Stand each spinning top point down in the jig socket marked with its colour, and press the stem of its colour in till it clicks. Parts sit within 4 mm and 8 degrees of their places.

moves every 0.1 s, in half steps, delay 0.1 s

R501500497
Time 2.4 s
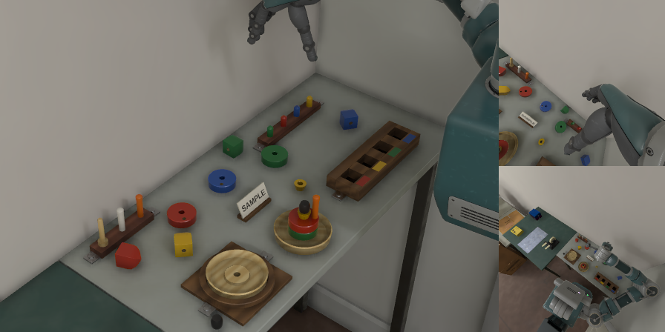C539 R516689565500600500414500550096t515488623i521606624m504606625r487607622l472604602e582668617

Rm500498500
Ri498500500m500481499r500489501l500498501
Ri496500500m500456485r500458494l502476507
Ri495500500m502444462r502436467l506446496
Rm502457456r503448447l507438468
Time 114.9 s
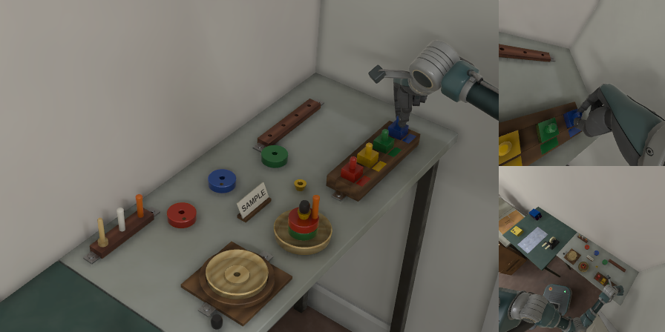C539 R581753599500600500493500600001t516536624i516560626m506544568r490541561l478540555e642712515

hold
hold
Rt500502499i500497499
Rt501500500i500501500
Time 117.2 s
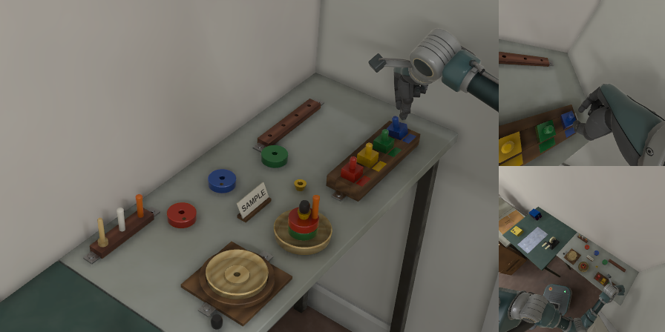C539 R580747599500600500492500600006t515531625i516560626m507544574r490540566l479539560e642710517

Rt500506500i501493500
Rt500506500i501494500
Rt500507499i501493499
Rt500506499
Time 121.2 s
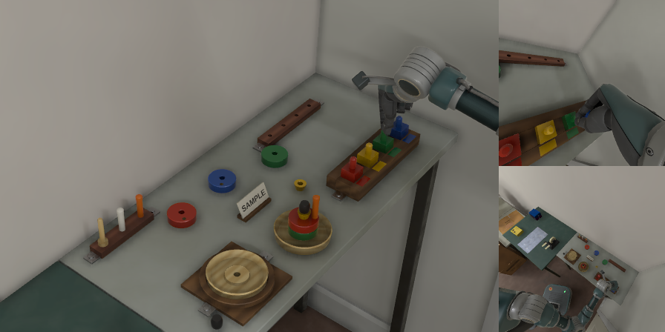C539 R571750588498600500492500600000t513537626i517547624m507544568r490542561l479540555e640714514

hold
R504512494
R504488494
R492474486
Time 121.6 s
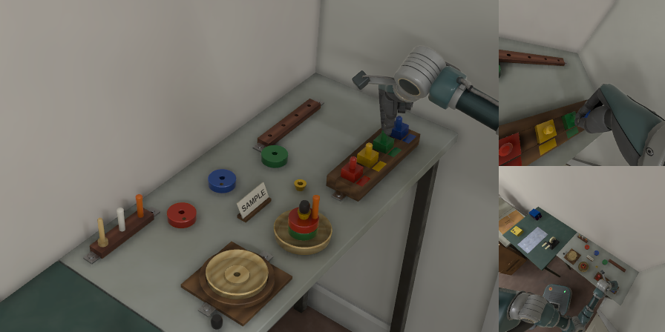C539 R572749588499600499492501600000t513537625i517547624m507544567r490542560l479540554e641713514

R477468468t502505499i500504501
R464478450m500500503r500499502l500500502
R456492442m500500505r500499504l500499504
R462506450i499502501m500500505r500499505e486508497
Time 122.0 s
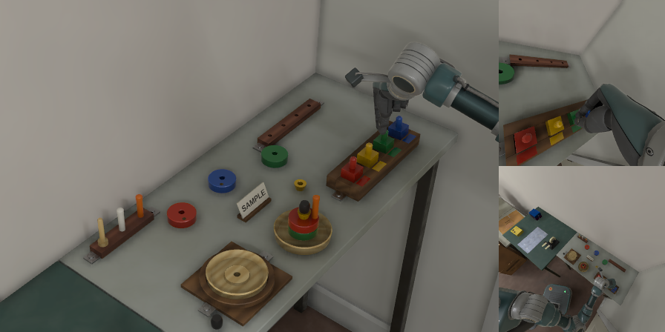C539 R564745578499600499492501600000t514538625i518549625m507544571r491541563l479539557e638715514

R478516470t501505499m500500504l500499503
R491520487
R498520494t502511496i502492497m500500497r499500497l501501498
R501518497t502507498i501495498m500500497l501501497
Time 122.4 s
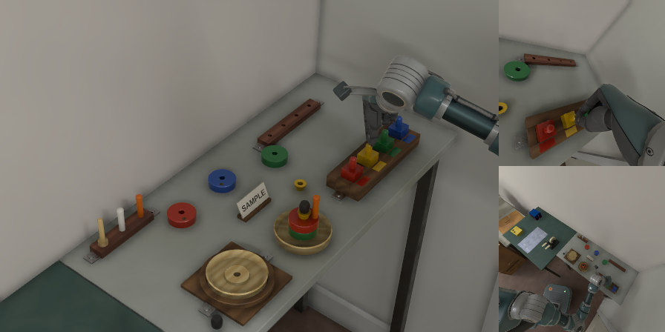C539 R562749576499600499492501600000t514541625i517551625m507544571r490540563l479539557e637716513

R502516499t502507498i501495498m500500497r500500497
R502520499t502511497i501492497m500500498r500501498
R501526497t503515495i502488496m500500497r500501498l500500498
R503528497m500500497r500500497
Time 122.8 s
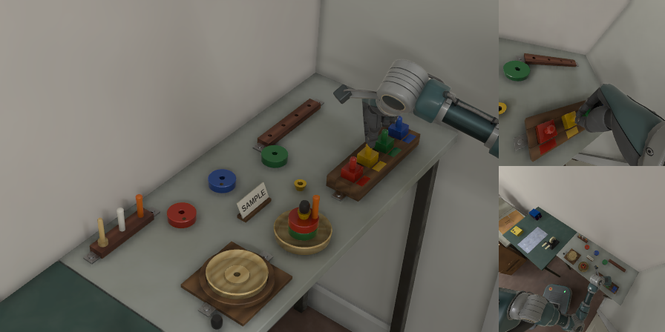C539 R562749576498600500492500600000t514540625i518549625m507544568r490541560l479540555e637716512

Rm500500497r500501497l500501498
Rt501504499i499501500
Rt502513496i501489496m500500501r500501501l500500501
Rt502511497i500492497
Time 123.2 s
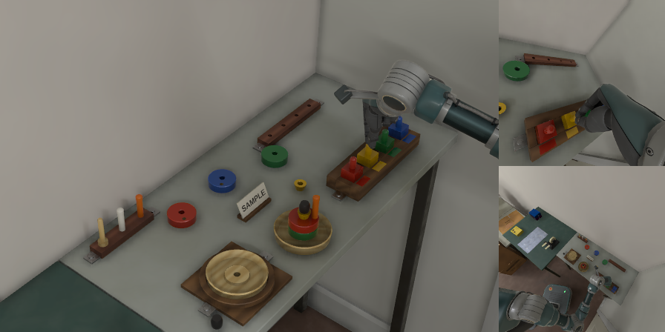C539 R562749576498600500492500600000t512538625i518548624m507544566r490542559l478541553e637716512

Rm500500501
R502506493
R502482493
R488472481
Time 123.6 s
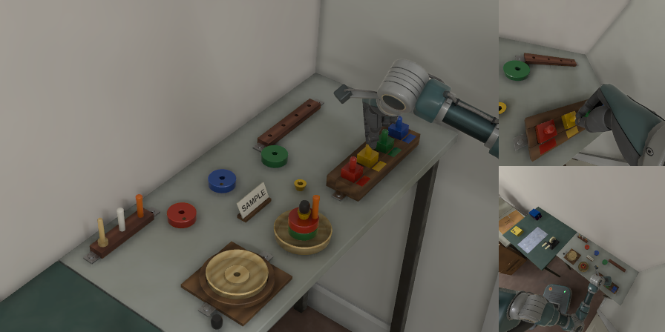C539 R562749576499600498492502600000t512539625i517548625m507544567r490542560l478540555e637716513

R473470463t503504499i500503501m500500501r500499501
R462482446m500500503r500499503l501499502e481506505
R459496445m500500505r500499504l501499503e479508502
R469510458t503512496i502491497m500500503r500500502l501500502e482510498
